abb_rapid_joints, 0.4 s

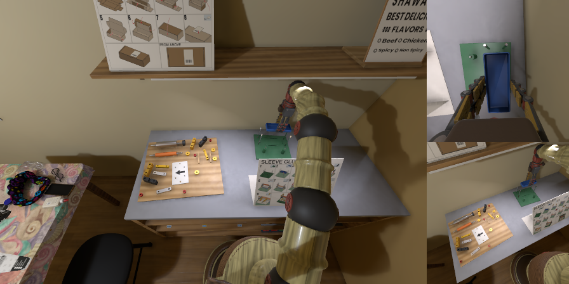R joints 4 56 8 47 0 69 -103, 846 -49 181, 1 0 -100, 99 16 1, 59. Torso joints 268. Base. Camera 56 208 932, 60 14 -79, 22 -98 0
MoveAbsJ [3.6,55.7,7.6,46.8,0.3,68.8,-102.9], vmax, fine, tool0;
g_MoveTo 59.4;
Set_torso [267.7];
Set_base [0.0,0.0,0.0];

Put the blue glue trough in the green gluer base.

MoveAbsJ [3.4,55.7,8.2,47.4,0.3,67.6,-102.7], vmax, fine, tool0;
g_MoveTo 55.6;
Set_base [0.2,0.0,0.0];
